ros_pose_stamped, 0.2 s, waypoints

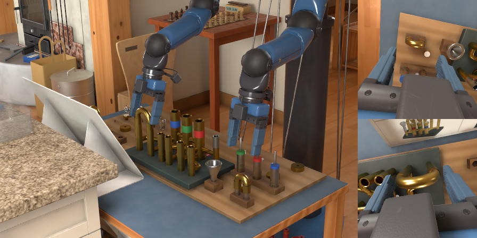R 639 -38 157, 30 0 -95, 0 -100 0, 90. L 615 359 177, 20 0 -98, 1 -100 0, 74. Base. Camera 1667 1336 829, -60 -71 -37, -75 66 -3
right_pose: {position: {x: 0.6391, y: -0.0380, z: 0.1572}, orientation: {x: -0.989, y: 0.001, z: -0.151, w: 0.002}}
right_gripper: {position: 0.0895}
left_pose: {position: {x: 0.6149, y: 0.3592, z: 0.1771}, orientation: {x: -0.995, y: -0.003, z: -0.103, w: 0.001}}
left_gripper: {position: 0.0740}
base: {forward: 0.0000, left: 0.0000, turn_left: 0.000}

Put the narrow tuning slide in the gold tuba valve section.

right_pose: {position: {x: 0.6384, y: -0.0447, z: 0.1923}, orientation: {x: -0.988, y: 0.001, z: -0.158, w: 0.004}}
left_pose: {position: {x: 0.6147, y: 0.3590, z: 0.1776}, orientation: {x: -0.995, y: -0.003, z: -0.103, w: 0.001}}
base: {forward: -0.0001, left: -0.0001, turn_left: 0.000}
